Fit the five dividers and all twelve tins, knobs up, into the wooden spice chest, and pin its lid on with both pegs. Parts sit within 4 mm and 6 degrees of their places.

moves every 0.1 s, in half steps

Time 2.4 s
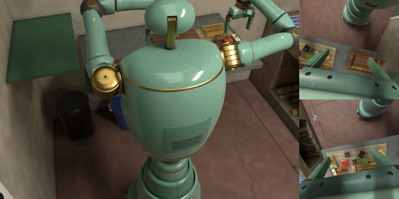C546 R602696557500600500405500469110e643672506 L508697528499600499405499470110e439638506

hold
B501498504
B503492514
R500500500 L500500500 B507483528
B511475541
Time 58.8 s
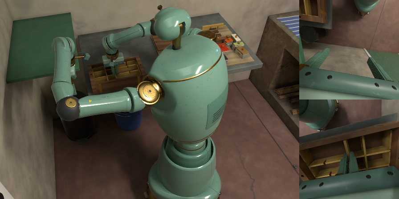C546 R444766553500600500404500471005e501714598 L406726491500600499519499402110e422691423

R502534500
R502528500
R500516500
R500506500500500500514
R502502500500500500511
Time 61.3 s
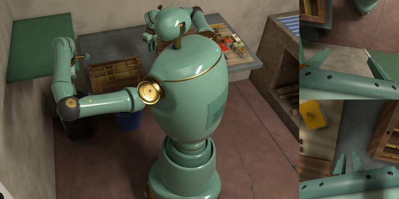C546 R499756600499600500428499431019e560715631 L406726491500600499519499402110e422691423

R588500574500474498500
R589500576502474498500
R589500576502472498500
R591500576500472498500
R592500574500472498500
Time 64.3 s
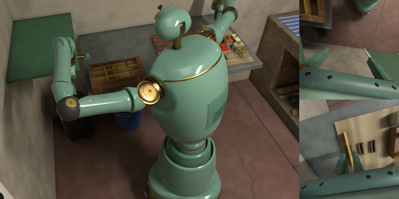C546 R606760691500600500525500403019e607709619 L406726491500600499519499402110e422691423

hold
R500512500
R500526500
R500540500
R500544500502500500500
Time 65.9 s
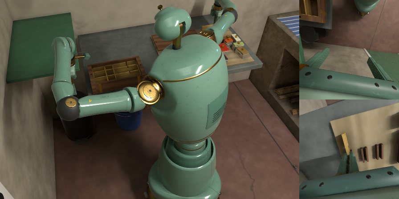C546 R606772691500600500525500403005e607711619 L406726491500600499519499402110e422691423

R500480500
R498458498
R494430496
R489416487
R466420470500498500500
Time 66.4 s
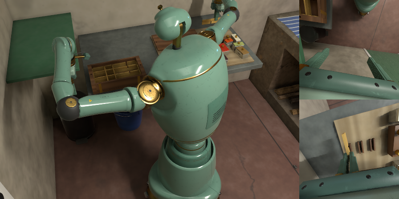C546 R604757690500600501525501403005e609709618 L406726491500600499519499402110e422691423

R441438450500494498500
R424460435498486500500e540490468
R416478429498480502500e534498472
R412492426496476502500e521498481
R413498424496474500500
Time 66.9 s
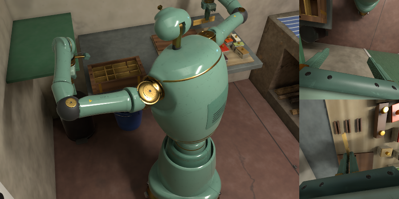C546 R583749673501600501540501408005e618706610 L407726491500600499519499402110e422691423

R413502424498474500500
R411500424498474502500
R411500424498474502500
R412500426498474502500
R410502426498474500500
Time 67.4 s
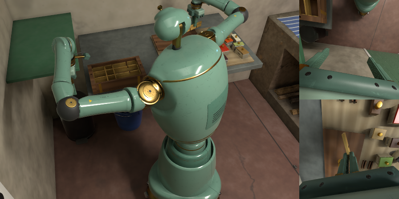C546 R561749654500600502560501420005e619705609 L406726491500600499519499402110e422691423

R410500426498472500500
R412500426498472502500
R412502426498474502500
R411502424498474500500
R411500424498474500500
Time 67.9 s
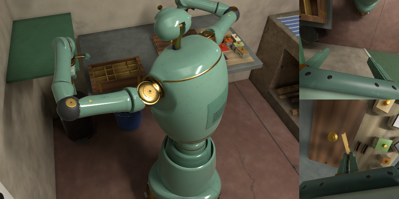C546 R538750635500600501577501436005e609708617 L406726491500600499519499402110e422691423

R412500426498474500500e427520543
R412500426498474500500e421514541
R412498426500474502500e407514538
R412500426498474502500e404516534
R412500426498474502500e396510527
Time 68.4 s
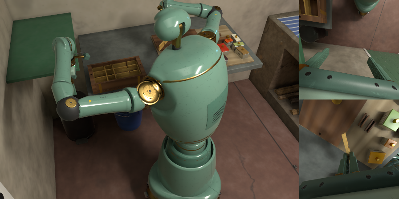C546 R515750616500600500590500456005e587713628 L406726491500600499519499402110e422692423

R412498426498474500500e388506521
R414498426500474500500
R414500426500474502500
R412500428500474502500
R412498428498474502500
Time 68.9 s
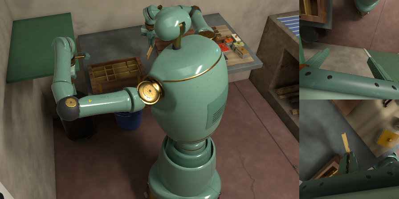C546 R493750597501600501598499478005e558714630 L406726491500600499519499402110e422691423

R412498426498474502500
R414500426500476502500e390508469
R414502426500478502500e392512461
R414504428500478502500e399512453
R422506435500484502500e413512452
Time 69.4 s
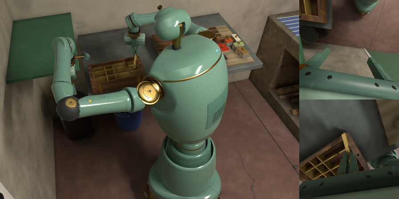C546 R471750578501600501600499499005e529715622 L406726491500600499519499402110e422691423

R433510444498490502500
R456516463
R475518482
R490512493
hold
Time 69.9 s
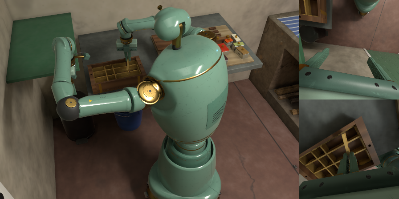C546 R462753571500600500600500502005e518718614 L406726491500600499519499402110e422691423

R502500500
hold
hold
hold
R502506500502500500500
R502514500
